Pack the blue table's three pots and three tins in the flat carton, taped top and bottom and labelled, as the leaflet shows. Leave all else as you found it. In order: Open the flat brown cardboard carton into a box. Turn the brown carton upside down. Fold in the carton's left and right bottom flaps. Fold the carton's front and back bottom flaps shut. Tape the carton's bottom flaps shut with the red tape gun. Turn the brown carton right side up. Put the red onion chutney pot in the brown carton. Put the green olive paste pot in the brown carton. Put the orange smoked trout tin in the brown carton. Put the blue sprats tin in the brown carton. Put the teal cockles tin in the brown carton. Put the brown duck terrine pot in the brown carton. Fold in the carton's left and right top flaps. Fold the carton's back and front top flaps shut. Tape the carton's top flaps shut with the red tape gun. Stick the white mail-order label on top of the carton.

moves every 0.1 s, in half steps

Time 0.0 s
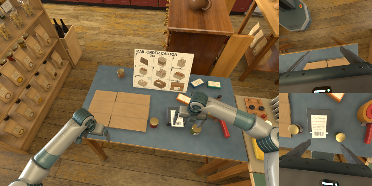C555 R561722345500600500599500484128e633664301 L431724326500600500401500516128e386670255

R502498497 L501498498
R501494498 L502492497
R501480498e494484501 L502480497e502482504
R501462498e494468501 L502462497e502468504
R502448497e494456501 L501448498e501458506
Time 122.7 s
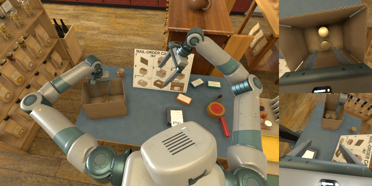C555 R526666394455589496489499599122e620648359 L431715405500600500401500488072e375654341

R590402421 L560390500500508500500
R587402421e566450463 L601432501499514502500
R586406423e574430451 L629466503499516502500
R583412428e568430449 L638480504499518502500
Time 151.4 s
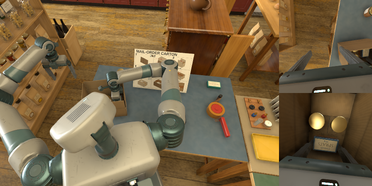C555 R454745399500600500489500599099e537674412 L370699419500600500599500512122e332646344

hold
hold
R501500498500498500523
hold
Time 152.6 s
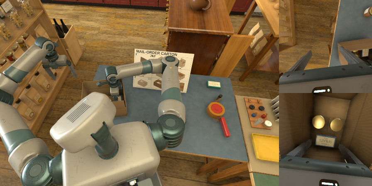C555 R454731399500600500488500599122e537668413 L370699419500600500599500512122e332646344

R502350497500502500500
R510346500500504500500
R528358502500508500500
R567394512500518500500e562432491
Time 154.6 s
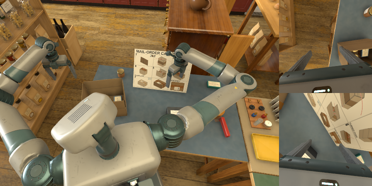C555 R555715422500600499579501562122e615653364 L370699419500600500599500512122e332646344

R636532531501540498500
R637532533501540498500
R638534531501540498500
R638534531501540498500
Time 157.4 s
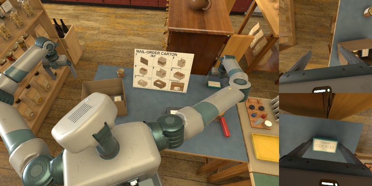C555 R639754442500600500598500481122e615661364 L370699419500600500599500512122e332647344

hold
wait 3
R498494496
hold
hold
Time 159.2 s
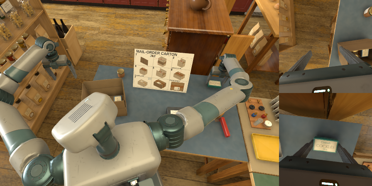C555 R639750442500600500598500482099e616660363 L370699419500600500599500512122e332647344

R447436474500484500500
R418438464502476501500
R398444455502468501500
R381446451499464502500
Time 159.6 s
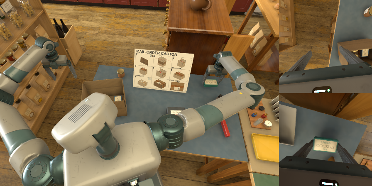C555 R626741437501600501600499494099e621655353 L370699419500600500599500512122e332647344

R372446447499460502500
R366446448498460503500
R366448448498460503500
R364448451499460502500
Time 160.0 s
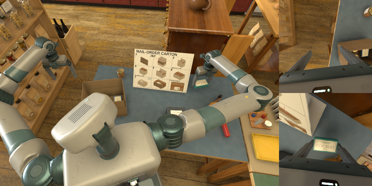C555 R600730427501600501598499522099e624651346 L370699419500600500599500512122e332647344

R364450454499460502500
R365454457497462501500
R368456459497462501500
R366458462499462502500
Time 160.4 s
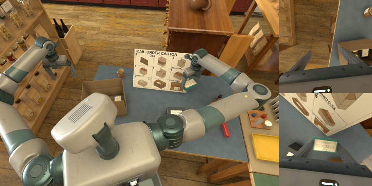C555 R576722420501600501589498545099e623651348 L370699419500600500599500512122e332647344

R363456463499460502500
R359456462498460503500
R357456461497460501500
R358458464499460502500
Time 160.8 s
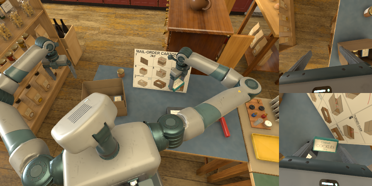C555 R552715414501600501576499565099e618654359 L370699419500600500599500512122e332646344

R358460464499460502500e438494598
R364462466499460502500e432484597
R367460468499462502500
R364462469499460502500
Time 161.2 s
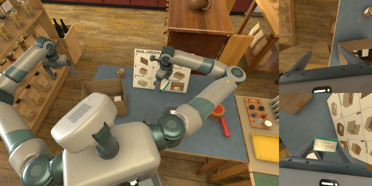C555 R527708409500600501557499582099e607652376 L370699419500600500599500512122e332646344

R359462470497460501500
R355464472500460500500
R355464472500460500500
R357466473500460500500
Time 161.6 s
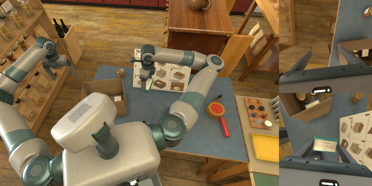C555 R501702405500600500535499594099e587651395 L370699419500600500599500512122e332646344

R357466473500460500500e360482582
R360470475499460502500e355480568
R363476477501462503500e361482556
R363486477501460503500e356486545
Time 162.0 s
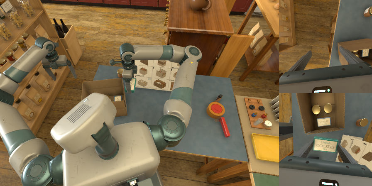C555 R476698401501600500511500599099e561648409 L370699419500600500599500512122e332647344

R362488479501460503500e361464534
R378496480502466501500e378466524
R405498484502474501500
R445500489501484503500
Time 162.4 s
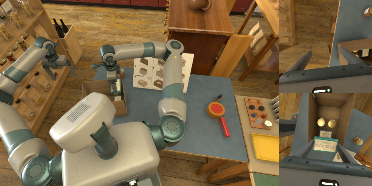C555 R454697398501600500490500599099e538642414 L370699419500600500599500512122e332646344

hold
R498498499
hold
hold
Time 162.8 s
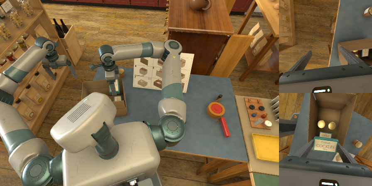C555 R453697398499600500488500599099e535642414 L370699419500600500599500512122e332646344

hold
hold
R503500499
hold
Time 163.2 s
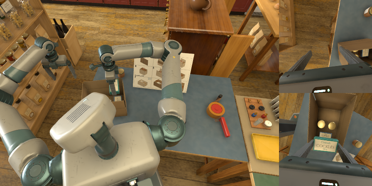C555 R453698399500600500488500599099e536642414 L370699419500600500599500512122e332646344

hold
hold
hold
R499516497
R499540497
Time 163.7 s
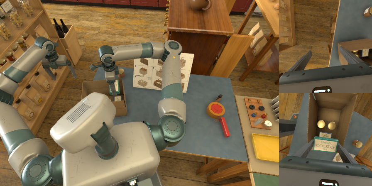C555 R453699399500600500488500599099e536643414 L370699419500600500599500512122e332646344

R499574497
R499600497
R501614498
R502618497
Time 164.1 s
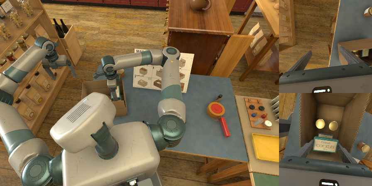C555 R453718399500600500488500599099e536654415 L370699419500600500599500512122e332646344

R502612497e501564496
R502600497e499556494
R501576498e499546494
R501552498
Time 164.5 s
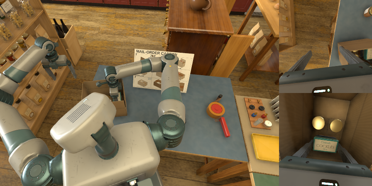C555 R453735398500600500488500599099e536665414 L370699419500600500599500512122e332646344

R501532498
R501520498
R501510498
hold
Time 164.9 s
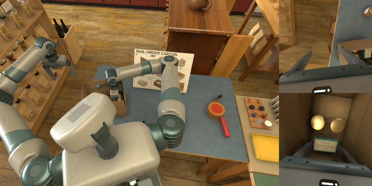C555 R453739399500600500488500599099e536668413 L370699419500600500599500512122e332646344

hold
hold
R501498498500500500500
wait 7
R501498498500500500523
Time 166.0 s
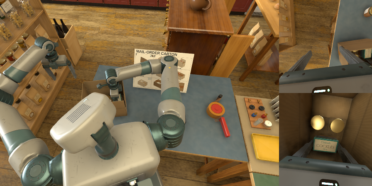C555 R453739399500600500488500599099e536668413 L370699419500600500599500512122e332646344

R501500498
hold
hold
R501494498
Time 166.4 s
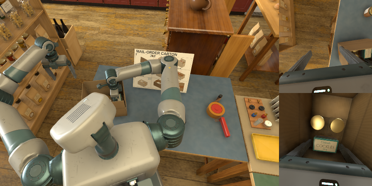C555 R453739399500600500488500599122e536668413 L370699419500600500599500512122e332646344

R502478497
R501452498
R501414498
R499384497
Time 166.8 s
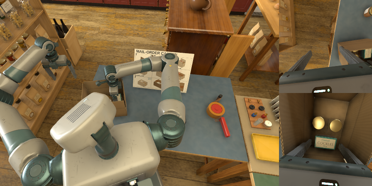C555 R453729399500600500488500599122e536664414 L370699419500600500599500512122e332646344

R499362497
R501358503
R501366527500508500500
R500384558500516500500e504430498
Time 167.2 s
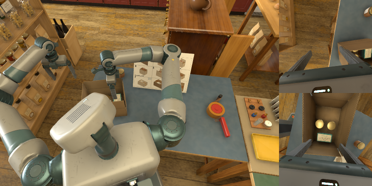C555 R453707400500600501490499599122e536649415 L370699419500600500599500512122e332646344

R501418595498528499500e502446497
R499450623498536499500
R500482640500540500500
R499502644502540501500
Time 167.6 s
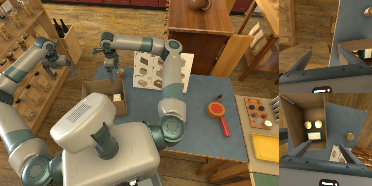C555 R452696424500600499513501599122e536642414 L370699419500600500599500512122e332646344

R500528640503540499500
R499548630503540499500
R501564609503536499500
R502576593504532501500
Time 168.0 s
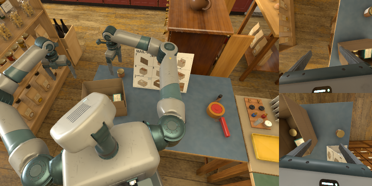C555 R452704446500600498536502593122e531646415 L370699419500600500599500512122e332646344

R502588586504530501500e466544504
R502598586504532501500e457548502
R503606589503532499500e444550501
R502608586503532499500
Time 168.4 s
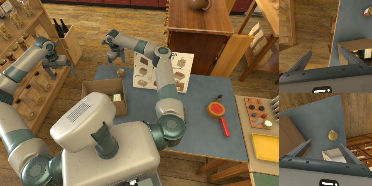C555 R453721462500600498553501584122e525654415 L370699419500600500599500512122e332646344

R502594572503528499500
R502570554506520499500
R501540530504512501500
R502518511
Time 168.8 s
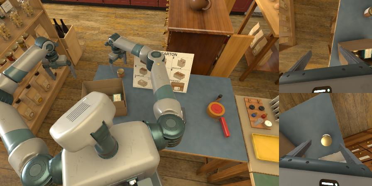C555 R453733472500600499563501577122e517660415 L370699419500600500599500512122e332646344

hold
hold
hold
R503518499501500498464
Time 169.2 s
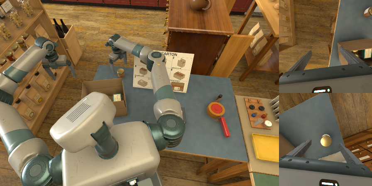C555 R453733472500600500563500577121e517661415 L370699419500600500599500512122e332646344

R504538501 L501498498
R504562501
R503570499
R501560498
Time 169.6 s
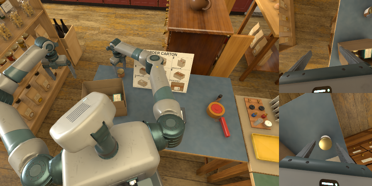C555 R453745472501600500563500577086e515666414 L370699419500600500599500512122e332646344

R501540498
R501518498
hold
hold
hold
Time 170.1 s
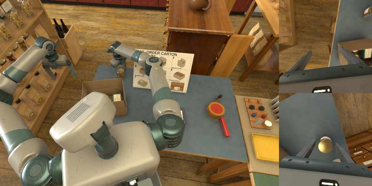C555 R453748472501600500563499577086e514669413 L370699419500600500599500512122e332646344

hold
hold
R504498498
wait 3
R502496497500500500460
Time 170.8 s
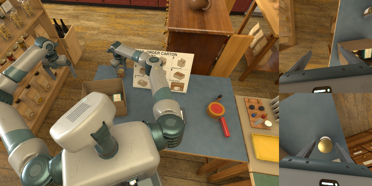C555 R453749473500600500563499577086e514669413 L370699419500600500599500512122e332646344

R502496497500500500460
R502496497500500500463
R502498497
R502494497
R502480497
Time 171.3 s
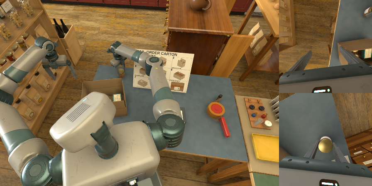C555 R453748472501600500563499577057e515669413 L370699419500600500599500512122e332646344

R499460494
R492434480500494500500e507462504
R481414460500488500500
R468400437499480502500
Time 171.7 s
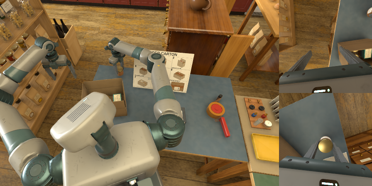C555 R451737468501600501560499580057e517664414 L370699419500600500599500512122e332646344

R459392421499476502500
R452390410499472502500
R452388407498472499500e487444501 Le506502506
R449390408498470499500e479440498
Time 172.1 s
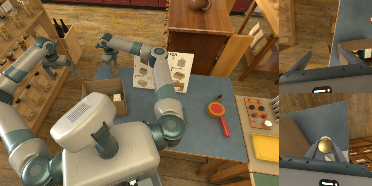C555 R443717453500600501546499589057e520654415 L370699419500600500599500512122e332646344

R449390408498470499500
R449396408497470501500
R449400408497470501500
R446412401497470501500
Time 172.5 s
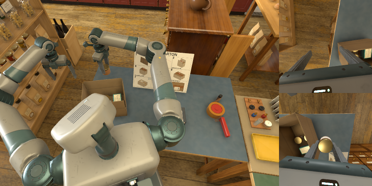C555 R433699437500600500528500596057e516644415 L370699419500600500599500512122e332647344

R444424390498468499500
R443446377500466500500
R444470368500464500500e446480490
R446490362500464500500
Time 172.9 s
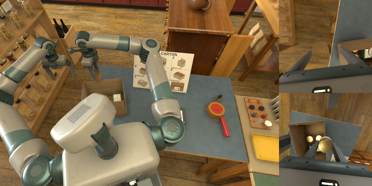C555 R423691418500600501510499600057e507638413 L370699419500600500599500512122e332647344

R448500363497466501500
R455508380497472501500
R465506406497478501500
R480504443500486500500
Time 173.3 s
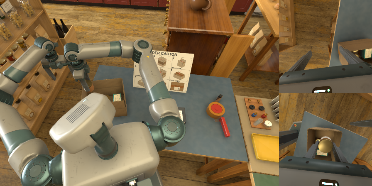C555 R414692395500600500490500599057e497638411 L370699419500600500599500512122e332647344

hold
R500498493
R504496498499500502500
hold
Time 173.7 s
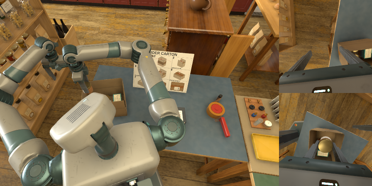C555 R413692394500600500488500599057e495638410 L370699419500600500599500512122e332647344

R501502498
R501522498
R501548498
R503580499
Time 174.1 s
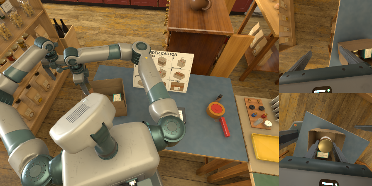C555 R413698394500600500488500599057e495641411 L370699419500600500599500512122e332647344

R503602499
R503616499e502568504
R504618498
R504614498
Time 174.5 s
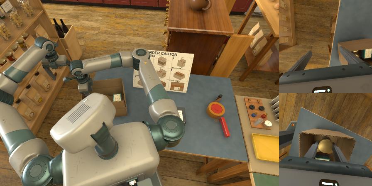C555 R413719394500600500488500599057e496653411 L370699419500600500599500512122e332647344

R502610497
R501608498
R504606498
R504584498
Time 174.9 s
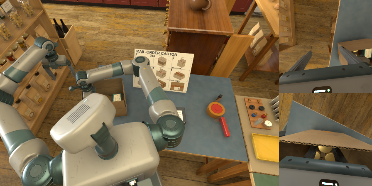C555 R413740394500600500488500599057e496666411 L370699419500600500599500512122e332647344

R504558498
R503534499
R501520498
R501508498
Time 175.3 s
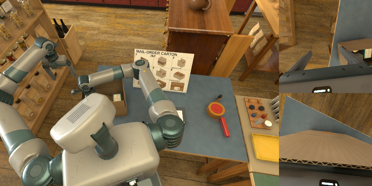C555 R413747394500600500488500599057e496671410 L370699419500600500599500512122e332647344

hold
hold
R504500498500500500540
R504498498500500500540
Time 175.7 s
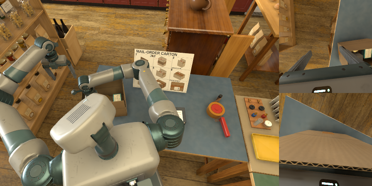C555 R413747394500600501488499599075e496672410 L370699419500600500599500512122e332647344

R503498499500500500540
R501498498500500500510
hold
hold
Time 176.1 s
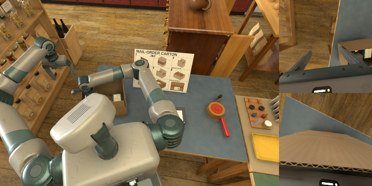C555 R413747394500600500488500599100e496672410 L370699419500600500599500512122e332647344

R503490499
R503474499
R503446499e501464506
R502416497
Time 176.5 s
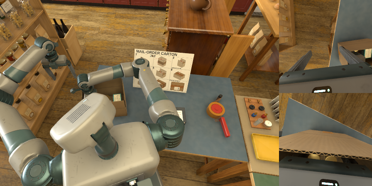C555 R413743394500600500488500599100e496669410 L370699419500600500599500512122e332647344

R503386499
R504360498
R503346499
R504346501e499408502 Le506502506
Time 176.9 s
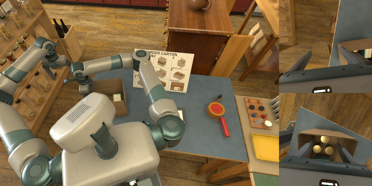C555 R413716394500600501488499599100e496655411 L370699419500600500599500512122e332646344

R520368513498498503500e521422505
R543398536496494509500
R568430563494490515500 L510496500500498500500
R585454584494486520500 L525494502500496500500
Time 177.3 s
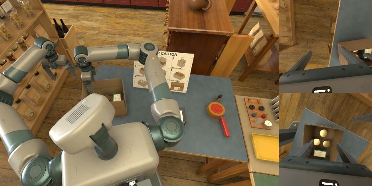C555 R421698401493600498484500599100e506644413 L370699419500600500599500512122e333647344

R593472594493486522500 L553488507500490500500
R592482596493486522500 L589482512502480501500
R592488596493486522500 L617476516502472501500
R592490599494484523500 L636472517500468500500e578478567
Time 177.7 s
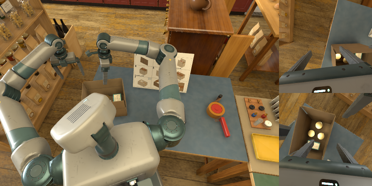C555 R437695419480598492474502597100e530649415 L386696421500600501597500525122e339646350

R594492600494486523500 L636472517500470500500
R591492598494486523500 L624474516500472500500
R589494597495486521500e582522483 L593482510500478500500
R591492598495486521500 L550488505
